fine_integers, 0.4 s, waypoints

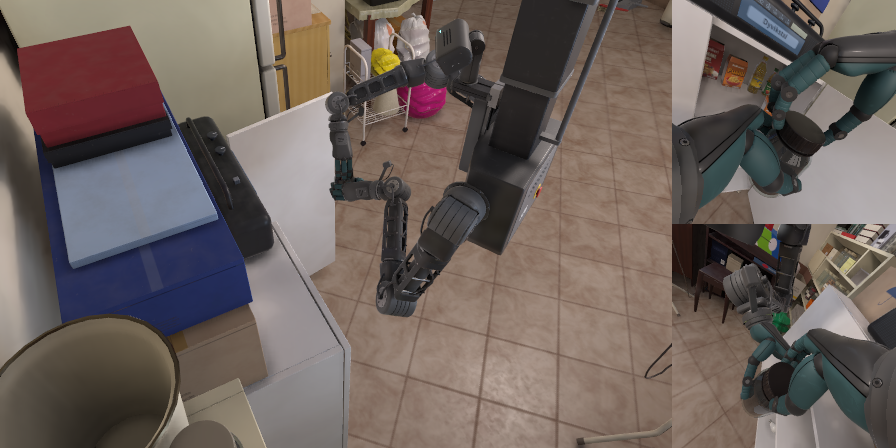R 493 62 1074, 0 0 -100, -67 74 0, 53, tips 13 13 124, 20 81 125, 4 82 125, -13 74 122. L 500 61 1013, 77 -45 -46, -50 -87 0, 62, tips 15 -8 124, 20 -84 125, 3 -85 125, -13 -86 121. Base. Camera -214 1115 2156, 40 -56 -73, -82 -57 0
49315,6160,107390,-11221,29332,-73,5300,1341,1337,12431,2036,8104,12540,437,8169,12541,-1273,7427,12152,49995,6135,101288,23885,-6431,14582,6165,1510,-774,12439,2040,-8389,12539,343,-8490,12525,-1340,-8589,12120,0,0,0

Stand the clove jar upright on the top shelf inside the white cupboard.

49276,6270,107306,-5562,30927,123,3801,1987,5504,11195,1966,5615,12046,516,6480,12146,-1282,6979,12132,49982,6133,101451,23932,-6409,14591,4689,1881,-5045,11436,1996,-5863,12139,385,-6986,12213,-1192,-7898,12085,13,4,0
